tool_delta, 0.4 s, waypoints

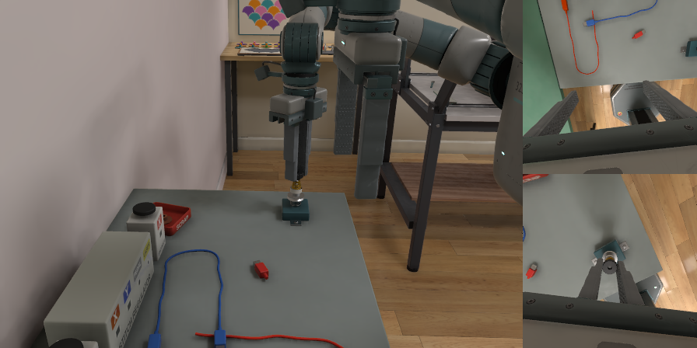R 75 385 889, 0 100 0, 64 0 77, 27. L 119 230 555, 0 100 0, -3 0 100, 128. Camera 483, 0 40 92, 100 -1 0

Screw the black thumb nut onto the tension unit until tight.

R499500504500500614490 L500500500
